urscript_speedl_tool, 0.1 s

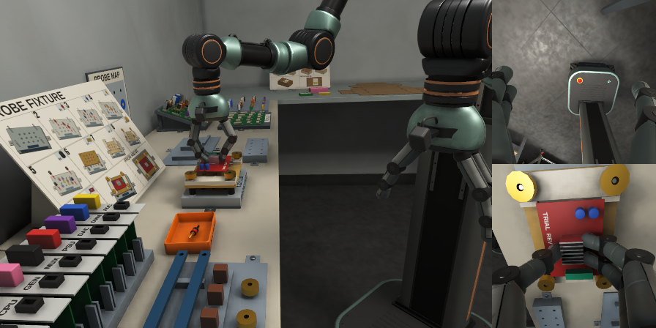R -89 253 755, 0 100 4, -100 0 9, 19, tips 0 -20 145, 12 16 146, -12 16 146. L 250 234 423, 0 100 0, -61 0 79, 126, tips 0 75 145, 12 -74 147, -12 -74 147. Base. Camera 348, -2 35 94, 100 5 0

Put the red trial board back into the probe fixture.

speedl(in_tool([-0.006, 0.000, 0.023, 0.03, -0.16, 0.00]), a=5) # right
rq_move(247) # right
set_thumb([0.000, 0.000, 0.000]) # right
set_index([0.000, 0.000, 0.000]) # right
set_middle([0.000, 0.000, 0.000]) # right
speedl(in_tool([0.000, 0.000, 0.000, 0.00, 0.00, 0.00]), a=5) # left
rq_move(0) # left
set_thumb([0.000, 0.000, 0.000]) # left
set_index([0.000, 0.000, 0.000]) # left
set_middle([0.000, 0.000, 0.000]) # left
set_base([0.000, 0.000, 0.00])
